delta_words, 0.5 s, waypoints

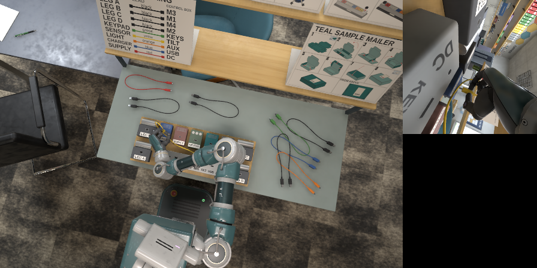R -186 1209 224, 41 40 82, -90 3 44, 1, tips 19 35 106, 20 56 108, 7 46 62, -10 43 55, -22 43 50. Base. Camera 2155, -1 99 16, 100 1 0

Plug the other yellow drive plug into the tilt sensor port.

R right 1 down 5 close 1t502516491i502484489m500500501r500500501l500499501 B500500500
